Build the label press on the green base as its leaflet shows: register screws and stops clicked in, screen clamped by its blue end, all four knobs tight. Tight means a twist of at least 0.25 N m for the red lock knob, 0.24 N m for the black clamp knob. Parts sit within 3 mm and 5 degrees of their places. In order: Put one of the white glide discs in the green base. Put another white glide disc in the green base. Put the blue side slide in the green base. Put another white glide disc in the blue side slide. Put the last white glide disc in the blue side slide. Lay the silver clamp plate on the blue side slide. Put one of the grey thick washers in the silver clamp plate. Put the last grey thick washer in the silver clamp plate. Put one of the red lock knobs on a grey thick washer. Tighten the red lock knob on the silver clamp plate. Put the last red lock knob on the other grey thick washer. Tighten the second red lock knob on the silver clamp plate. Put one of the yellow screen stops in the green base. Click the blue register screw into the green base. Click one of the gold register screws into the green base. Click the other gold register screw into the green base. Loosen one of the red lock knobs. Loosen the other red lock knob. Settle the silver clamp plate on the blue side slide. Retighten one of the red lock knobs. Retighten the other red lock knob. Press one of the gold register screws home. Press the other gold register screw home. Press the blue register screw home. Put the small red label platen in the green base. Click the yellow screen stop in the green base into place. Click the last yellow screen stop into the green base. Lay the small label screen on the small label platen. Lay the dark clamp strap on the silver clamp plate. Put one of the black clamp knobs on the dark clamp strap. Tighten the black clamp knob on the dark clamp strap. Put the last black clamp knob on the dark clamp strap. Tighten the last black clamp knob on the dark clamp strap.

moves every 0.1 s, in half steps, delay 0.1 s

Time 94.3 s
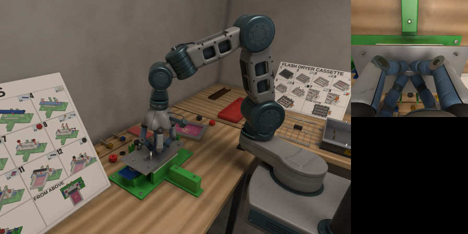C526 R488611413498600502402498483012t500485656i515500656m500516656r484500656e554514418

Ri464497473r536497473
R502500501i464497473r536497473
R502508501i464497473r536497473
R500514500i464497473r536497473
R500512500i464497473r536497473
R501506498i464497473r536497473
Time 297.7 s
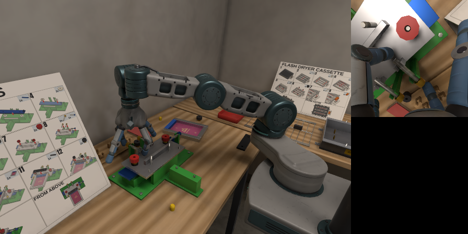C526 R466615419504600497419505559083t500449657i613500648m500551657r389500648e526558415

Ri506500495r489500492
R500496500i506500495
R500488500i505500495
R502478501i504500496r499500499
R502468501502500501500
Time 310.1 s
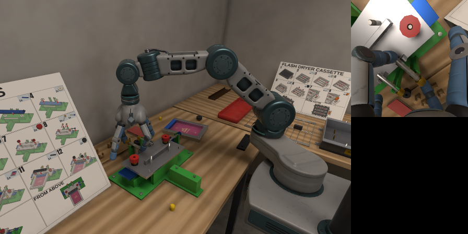C526 R466611420504600497418505557066t500458656i598500656m500543657r402500656e535536425

hold
hold
R501506498498502499500
R501510498
R501512498
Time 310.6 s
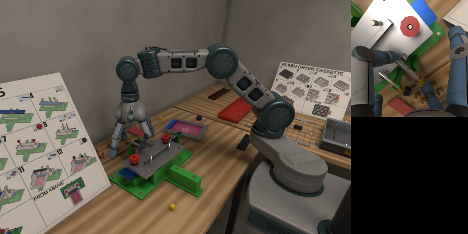C526 R467610420504600497418505558066t500458656i598500656m500543657r402500656e535536426

R500510500
R502508501
hold
R500502500
hold
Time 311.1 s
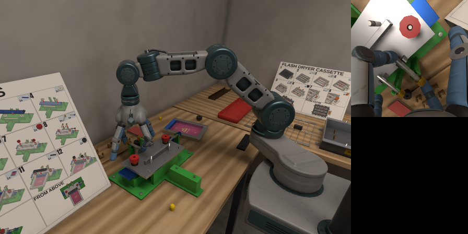C526 R467612420505600497419506558066t500458656i598500656m500543657r402500656e535536426

hold
hold
R501504498
R501508498
R500512500e499514502
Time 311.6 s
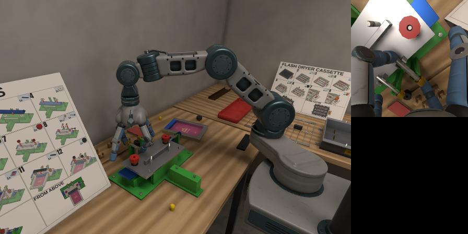C526 R467613419504600497419506558066t500458656i598500656m500543657r402500656e535536426

R500512500e499512502
R500512500
R500510500
R500512500
R500514500
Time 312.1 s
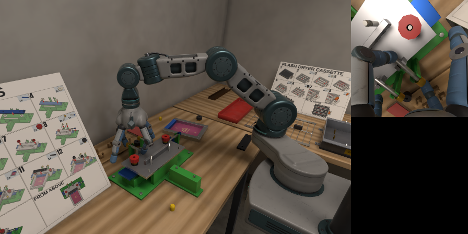C526 R467615420504600497419505558066t500458656i598500656m500543657r402500656e535538426

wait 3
R501516498
hold
R501518498
hold
hold
R501510498
R501502498
R500498500
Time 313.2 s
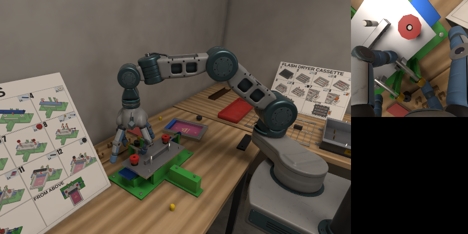C526 R467615420503600497419505558066t500458656i598500656m500543657r402500656e535538426

R501496498
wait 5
R500500500
Rt500519494m500470489r501500500
R501502498t500507499m500490498
Rt500499500m500501500r499500500
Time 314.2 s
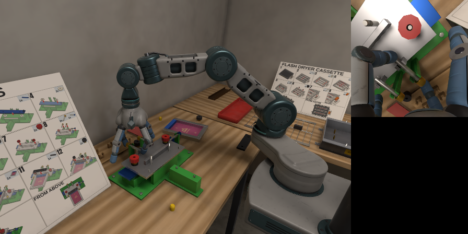C526 R467615419504600497419505558067t500457656i598500656m500543657r403500656e535538426

Rt500497500m500503500r499500500
Rt500495500m500504500
Rt500493500i513500493m500506500r488500493
Rt500495501i518500489r482500488
Ri518500488r482500488
Ri513500490r486500490
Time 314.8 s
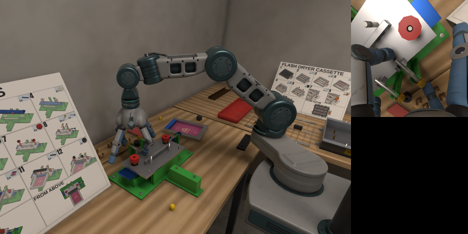C526 R467615419504600497419506558082t500450657i608500651m500550657r392500650e535538426

Ri509500492r491500493
Ri506500494r494500495
Ri504500496
hold
Ri501500500r499500499
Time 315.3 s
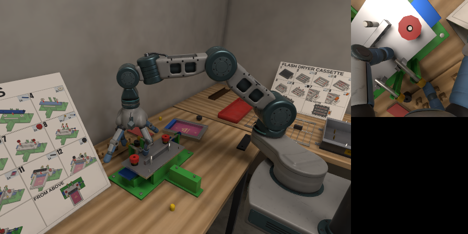C526 R467615419504600497419506558083t500449657i623500639m500551657r377500639e535538426

hold
R500496500i501500500
R500484500502500501500
R501472498504500505500t500505500m500495500
R504472498505500508500
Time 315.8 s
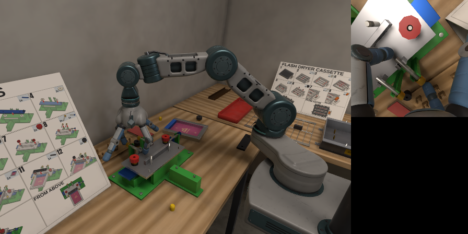C526 R467613419504600497419505558083t500449657i624500638m500551657r376500638e535537426

R506478499506500506500t500505500m500495500
R502488501t500505500m500495500
Rt500505500m500495500
Rt500505500m500495500
Rt500505500m500495500
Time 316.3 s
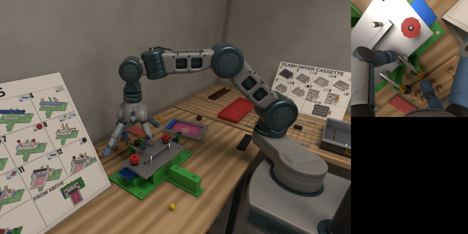C526 R467609419500600500419500558067t500458657i624500638m500544657r376500638e538535424

Rt500505500m500495500
Rt500505500m500495500
Rt500505500m500495500
Rt500505500m500496500
Rt500505500m500496500
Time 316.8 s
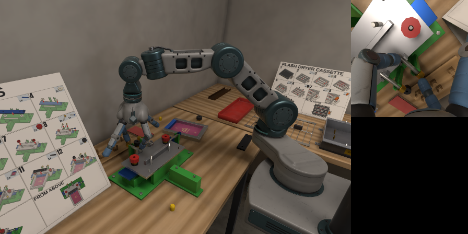C526 R467609419500600500419500558051t500466657i624500638m500536657r376500638e538535424

Rt500505500m500496500
Rt500505500m500496500
Rt500505500m500496500
Rt500505500m500496500
Rt500505500m500496500
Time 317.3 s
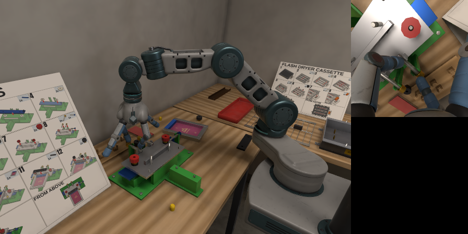C526 R467609419500600500419500558038t500474658i624500638m500531657r376500638e538535424

Rt500505500m500496500
Rt500505500m500496500
Rt500505500m500496500
Rt500505500m500496500
Rt500505500m500496500
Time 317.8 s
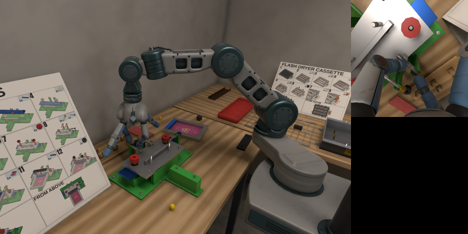C526 R467609419500600500419500558024t500482658i624500638m500525657r376500638e538535424

Rt500505500m500496500
Rt500505500m500496500
Rt500505500m500496500
Rt500505500m500496500
Rt500506500m500496500
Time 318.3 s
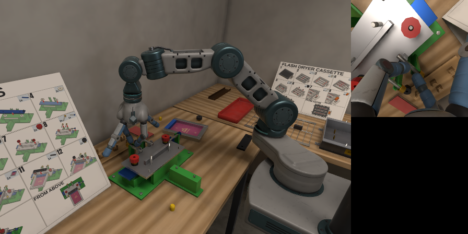C526 R467609419500600500419500558010t500490658i624500638m500519657r376500638e538535424

Rm500495500
Rm500495500
Rm500495500
R501504498m500495500
R501506498m500495500
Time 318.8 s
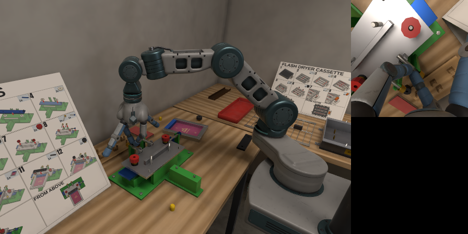C526 R467609419500600500419500558000t500495658i624500638m500512658r376500638e538535424

Rm500495500
Rt500501499m500498499
Rt500504498i498500502m500494497r502500501
Ri496500504r503500503
Rt500504498i495500504r506500505
Ri496500504r507500505
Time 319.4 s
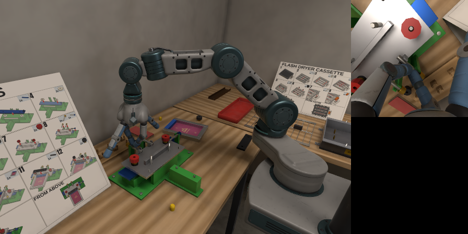C526 R467610419500600500419500558000t500494658i622500640m500510658r378500640e538535424

R501502498i496500503r506500504
R504506498i495500504r506500504
R506510499r503500503
R503512499t500503498i496500503m500495497r502500502
R502514501i497500502r502500502
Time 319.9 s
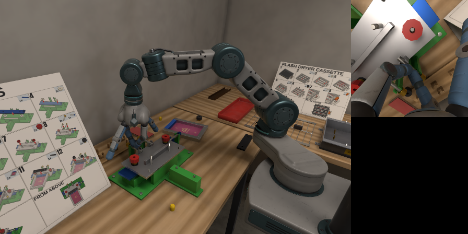C526 R468611419500600500419500558000t500494658i615500646m500510658r387500647e539535424

R502518501t500506496m500491495r501500501
R502520501t500511494i496500502m500484491r503500502
Rt500512493i493500504m500481489r503500502
Ri493500505r504500503
Ri493500504r505500503
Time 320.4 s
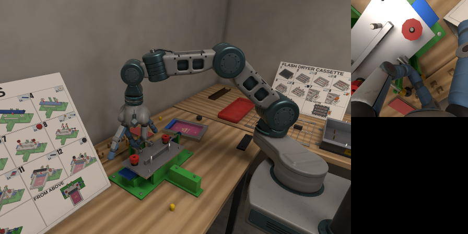C526 R468611419499600500419499558000t500495657i609500650m500509657r390500649e539535424

Ri492500504
Ri495500503r502500501
Ri495500503r503500502
R503514499r504500502
R503506499r503500501
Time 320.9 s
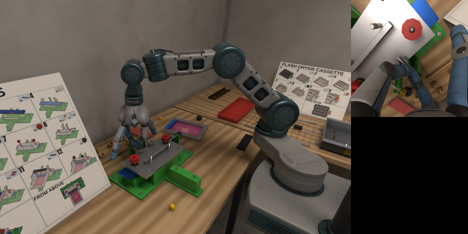C526 R468611419499600500419499558000t500495657i600500655m500509657r395500653e539535424

R503496499
R503486499r503500501
R503478507r505500502
R511480519
R523488534
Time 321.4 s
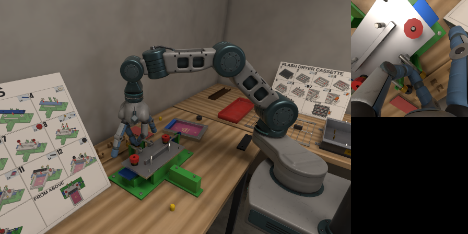C526 R468608419500600500419500558000t500495657i598500656m500509657r401500655e539534424

R535496546e538494522
R535502549
R528510537t500510494i499500500m500484491r502500501
R516512523t500503498i495500502m500494497r506500503
R508508510t500501499i500500499m500497498r499500500
